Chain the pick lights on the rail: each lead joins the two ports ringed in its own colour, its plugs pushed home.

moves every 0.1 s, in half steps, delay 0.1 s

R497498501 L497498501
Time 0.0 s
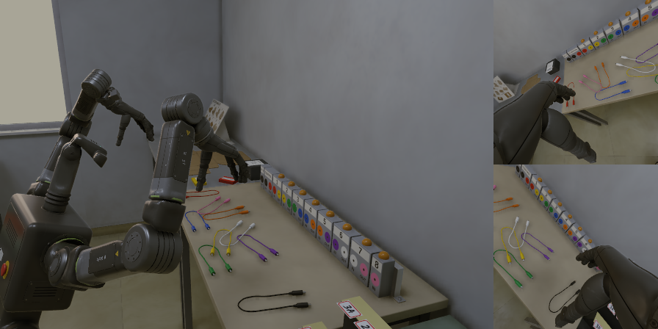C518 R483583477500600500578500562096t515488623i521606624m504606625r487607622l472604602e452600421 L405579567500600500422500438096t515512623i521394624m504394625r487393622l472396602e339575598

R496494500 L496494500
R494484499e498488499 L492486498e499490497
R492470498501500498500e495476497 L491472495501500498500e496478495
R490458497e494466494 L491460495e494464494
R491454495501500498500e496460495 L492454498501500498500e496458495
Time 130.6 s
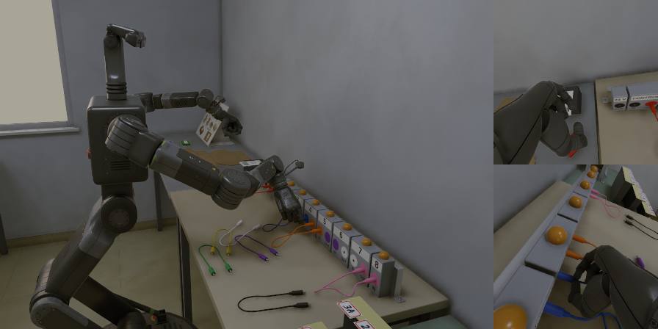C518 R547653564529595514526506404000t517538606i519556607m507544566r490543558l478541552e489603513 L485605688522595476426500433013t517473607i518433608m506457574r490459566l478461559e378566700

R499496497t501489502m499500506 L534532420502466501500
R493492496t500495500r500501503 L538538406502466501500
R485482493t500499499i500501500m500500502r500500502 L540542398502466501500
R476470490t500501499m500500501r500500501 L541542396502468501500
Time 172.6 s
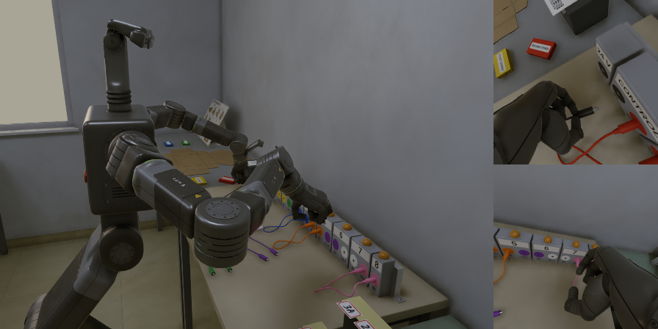C518 R544614486501595531600500498012t517528606i518566608m506543574r490540566l479539559e490577397 L503654653532591472530462413000t517462606i519445608m506455563r490457556l478458551e422570641

L531490511497474510500
L539490512498478508500t501495497i500505497
L535496512t501495498
L526496506l501500501
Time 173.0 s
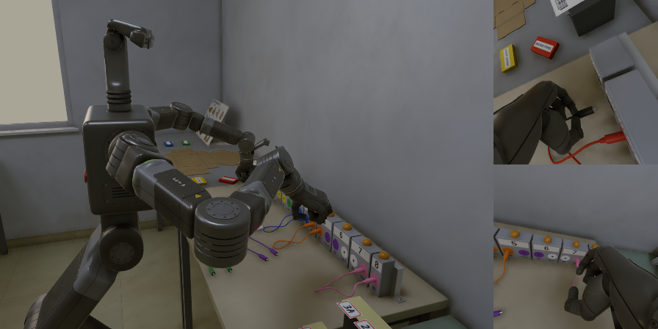C518 R544614486501595531600500498012t517528606i518566608m506543574r490540566l479539559e490577397 L508653655531592474542463418000t517462606i519445608m506455563r490457556l478458551e430571638

L517496506
L511496504
L511498504
L512498503
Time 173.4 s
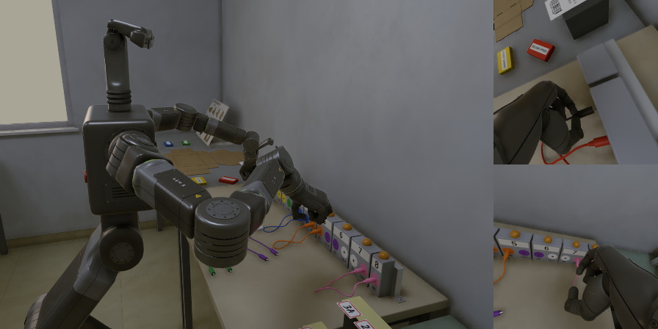C518 R544614486501595531600500498012t517528606i518566608m506543574r490540566l479539559e490577397 L512653656531592474543463418000t517462607i519445608m506455563r490457556l479458552e434572636

L514498504
L517494503t502494497i501506497
L520494502t502493496
L521492503t503492496i502508496l500500499
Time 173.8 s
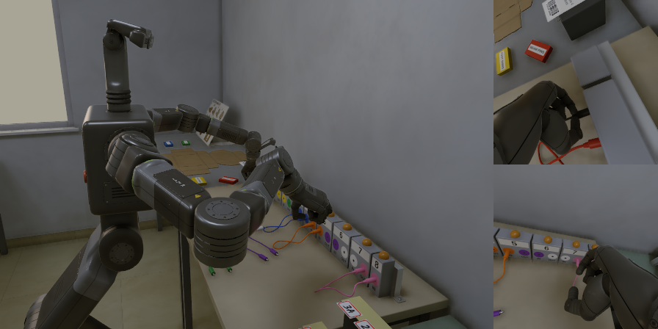C518 R544614486501595531600500498012t517528606i518566608m506543574r490540566l479539559e490577397 L514653657530592474543463418000t515462606i519445608m506455563r490457556l479458552e437573635

L526490504i502509495m500500499
Lt504491495
Lt504490495i501510494
hold
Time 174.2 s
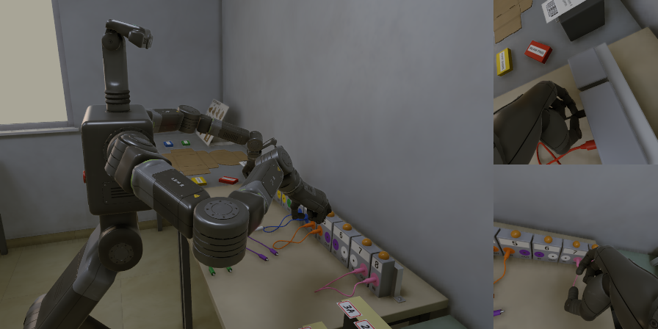C518 R543614486501595531600500498012t517528606i518566608m506543574r490540566l479539559e490577397 L515653657530592475544463418000t514461606i519444608m506455563r490457556l478458551e439573634

hold
L509494501t505491495
L500496500t504496497i501506496m500500503r500501502l500501501
L500496500t504505499i500497498m500501506r500501503l501502505
L501496498t503511500i499491499m500501510r500502508l501502507
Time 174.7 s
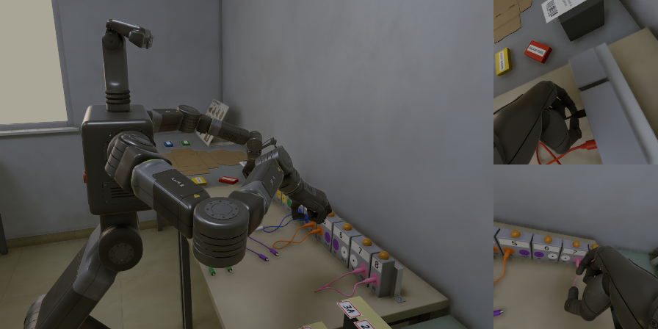C518 R543614486501595531600500498012t517528606i518566608m506543574r490540566l479539559e489577397 L515653657531592475543463418000t515461606i519444608m506455563r490458556l478459551e438573634

L501492498t503511501i499490500r500501505l500501506
L492488498t501508501i499492500m500500505
L479476492t500503500i500497500r500500502l500500502e483478513
L465466484500502500500
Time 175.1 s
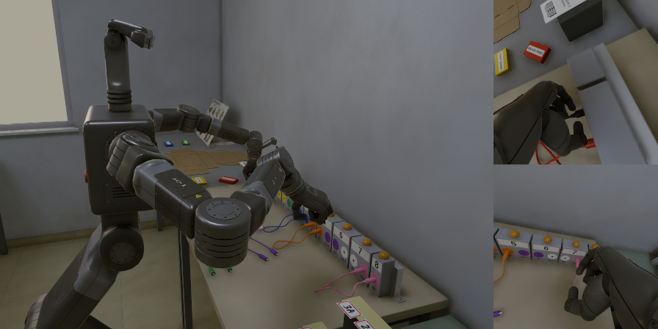C518 R544614486500595531600500498012t517528606i518566608m506543574r490540566l479539559e489577397 L515652657531592474542463417012t518472606i518434607m507456573r490459563l478461558e437572635

L453458465504518498500t499499500i500501500r500500502
L445458448509538496500r500500502
L442462430513556494500
L442472421515566490500
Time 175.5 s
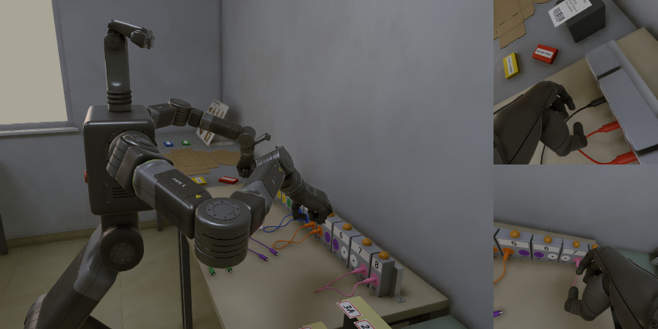C518 R544614486500595531600500498012t517528606i518566608m506543574r490540566l479539559e490577397 L507645651529592474532465412012t517472606i518434607m507457574r490460565l479461559e426567640

L447482417514570488500
L450490416513572487500
L454494417511572486500
L456500418509572485500e431500506
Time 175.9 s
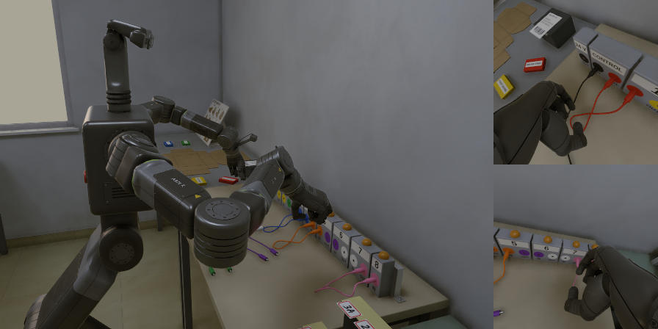C518 R544614486501595531600500498012t517528606i518566608m506543574r490540566l479539559e490577397 L497641636523593472488474404012t517472606i517434607m507457574r490460566l479461559e409565644

L459506420508570484500
L463510422506570483500
L462514424502572480500
L465520426501572479500
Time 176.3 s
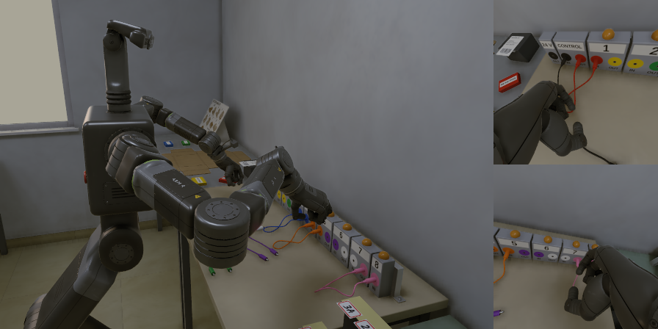C518 R544614486501595531600500498012t517528606i518566608m506543574r490540566l479539559e490577397 L489642620519593467443483420012t517472606i517434607m507457574r490460566l479461559e397566645

L467526431498572480500
L472530434497570482500
L476534446496564484500
L484536457495556485500
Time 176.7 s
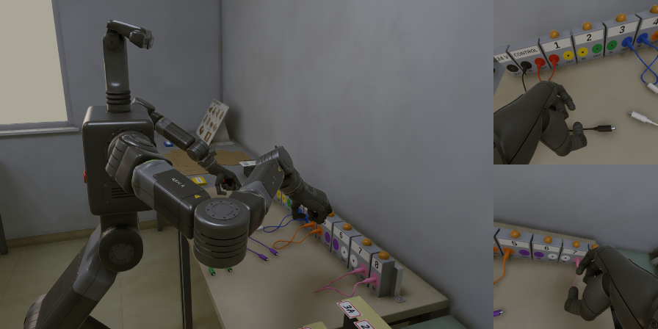C518 R543614486501595531600500498012t517528606i518566608m506543574r490540566l479539559e490577397 L482647606513591460410493456012t517472606i517434607m507457574r490460566l479461559e389568644

L490538471495540490500
L496534484495524492500
L498522492498512496500
hold
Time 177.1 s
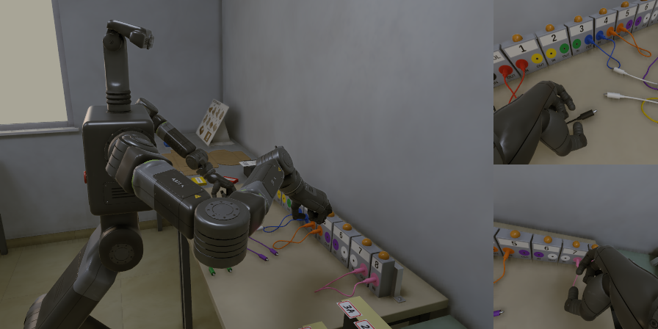C518 R544614486501595531600500498012t517528606i518566608m506543574r490540566l479539559e490577397 L479654599507588454401500484012t517472606i517434607m507457574r490460566l479461559e393569644

L500500500
hold
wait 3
L501500498
hold
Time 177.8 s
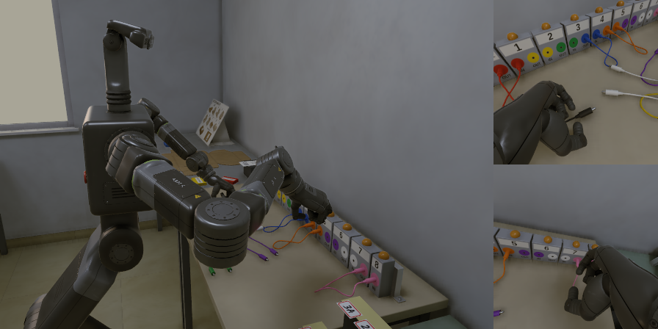C518 R544614486501595531600500498012t517528606i518566608m506543574r490540566l479539559e490577397 L479655599507588454401500486012t517472606i517434607m507457574r490460566l479461559e394569644

L500500500
hold
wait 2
L508512498t500497500i500502500
L516526496500498500500t500498499r500500499
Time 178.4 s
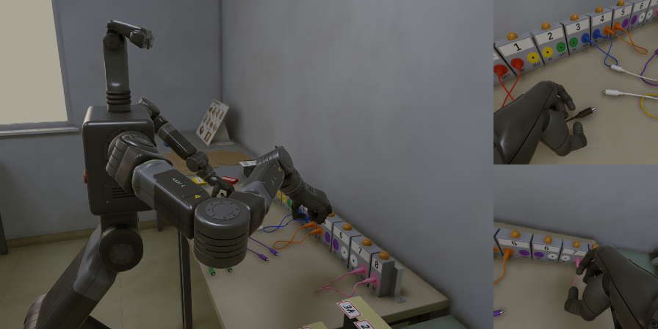C518 R544614486501595531600500498012t517528606i518566608m506543574r490540566l479539559e490577397 L479656599507588454401500486012t517472606i517434607m507457574r490460566l479461559e394569644

L518536497t500499500r499500500
L514536499i500501500
L507526500t501496499i501504499m500500498r500500498l500500499
L503518499t501500500i500500501m500500501r501500500l501500500
